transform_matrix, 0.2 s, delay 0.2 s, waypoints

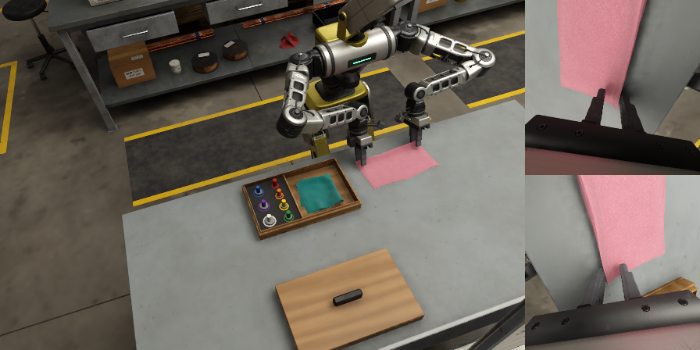R 347 -101 23, 38 -1 -93, 93 -2 38, 26. L 349 139 23, 37 -1 -93, -93 2 -37, 25. Base. Camera 1192 -738 1238, -60 17 -78, 36 93 -8
right matrix: 0.018 0.927 0.375 0.347 1.000 -0.016 -0.007 -0.101 0.000 0.375 -0.927 0.023; gripper: 0.026
left matrix: -0.020 -0.931 0.366 0.349 -1.000 0.017 -0.011 0.139 0.004 -0.366 -0.931 0.023; gripper: 0.025
base: 0.000 0.000 0.000

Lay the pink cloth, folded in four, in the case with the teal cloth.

right matrix: 0.018 0.931 0.363 0.343 1.000 -0.018 -0.004 -0.101 0.003 0.363 -0.932 0.031
left matrix: -0.019 -0.935 0.354 0.347 -1.000 0.019 -0.005 0.139 -0.002 -0.354 -0.935 0.030
